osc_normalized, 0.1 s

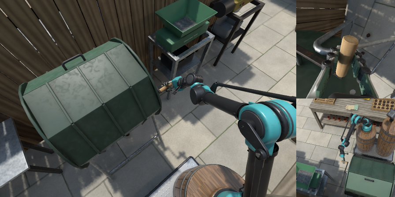R 418 694 796, -26 60 -76, -1 -79 -62, 25. Camera -14 295 1693, 28 39 -88, 79 -61 -2

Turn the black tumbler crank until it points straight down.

[0.001, 0.074, -0.117, 0.065, 0.004, 0.002, 1.00]
